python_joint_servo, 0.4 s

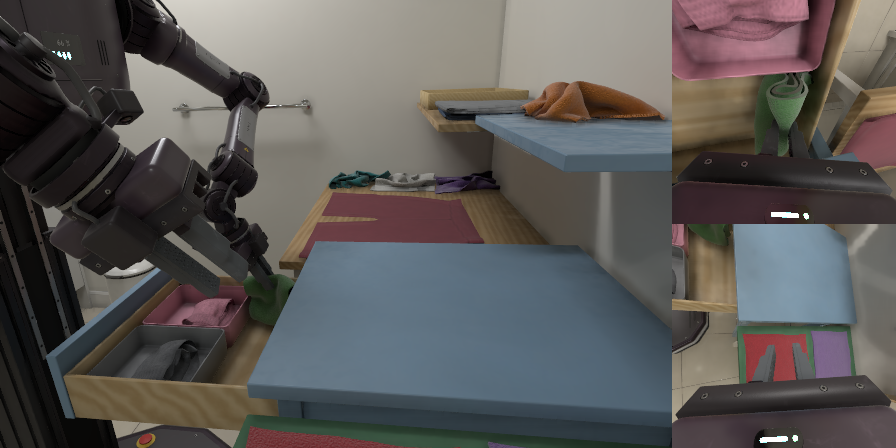R joints 102 96 -116 129 -42 -1 21, 430 -263 348, 45 43 -78, 87 0 50, 24. L joints 45 49 -105 113 -36 -71 -57, 315 193 101, 39 21 -90, 6 97 25, 12. Torso joints 794. Base. Camera 585 -579 510, -14 93 -33, 99 14 -4
right.servo_j([1.777, 1.680, -2.033, 2.256, -0.726, -0.026, 0.371])
right.gripper.move(0.024)
left.servo_j([0.781, 0.851, -1.831, 1.976, -0.632, -1.231, -0.987])
left.gripper.move(0.012)
torso.move(0.794)
base.move(0.000, 0.000, 0.000)

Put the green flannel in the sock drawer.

left.servo_j([0.628, 0.707, -1.667, 1.820, -0.758, -1.324, -0.946])
left.gripper.move(0.009)
